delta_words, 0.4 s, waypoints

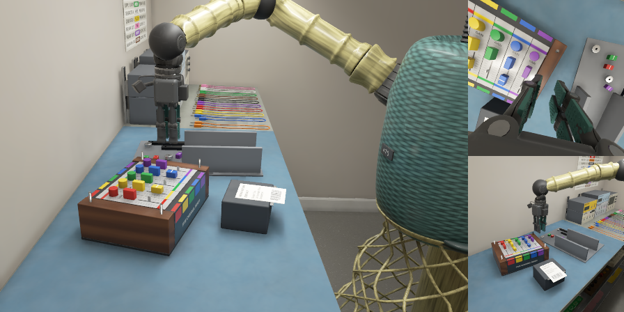R -154 342 966, 0 100 -1, 4 1 100, 25. Base. Camera 511, 2 38 93, 100 -4 0

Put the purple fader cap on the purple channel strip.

R left 26 down 29 away 160 ccw 19 B500500500
